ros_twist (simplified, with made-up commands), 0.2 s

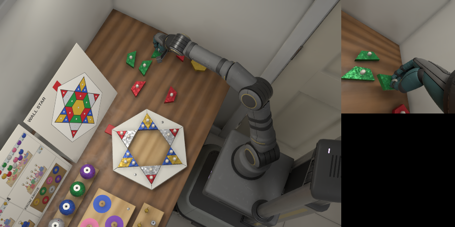R 582 -212 80, -1 -1 -100, 82 -57 0, 4, tips 13 29 104, 20 45 105, 5 47 106. Base. Camera 324 558 1461, 7 -37 -93, -90 -43 11

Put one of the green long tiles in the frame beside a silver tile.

twist: {linear: {x: -0.064, y: 0.259, z: 0.013}, angular: {x: 0.00, y: 0.00, z: 0.00}}
gripper: {position: 0.000}
thumb: {thumb_x: -0.006, thumb_y: 0.003, thumb_z: -0.002}
index: {index_x: 0.000, index_y: 0.000, index_z: 0.000}
middle: {middle_x: 0.000, middle_y: 0.000, middle_z: 0.000}
cmd_vel: {linear: {x: 0.000, y: 0.000}, angular: {z: 0.00}}
